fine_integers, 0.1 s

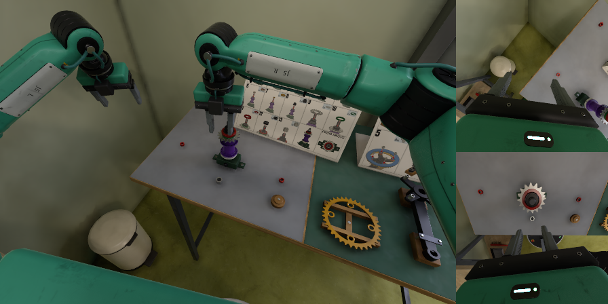R 540 123 204, 0 -1 -100, 1 -100 1, 40. L 582 436 223, 32 12 -94, 35 -94 0, 86. Base. Camera 134 19 561, 67 14 -73, 20 -98 0
54041,12279,20361,31318,178,15,4029,58231,43589,22312,-29853,-5314,-5219,8615,0,0,0

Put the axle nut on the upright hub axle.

49314,13126,19569,30546,6816,-104,4029,58276,43589,22289,-29852,-5313,-5215,8616,-1,12,0
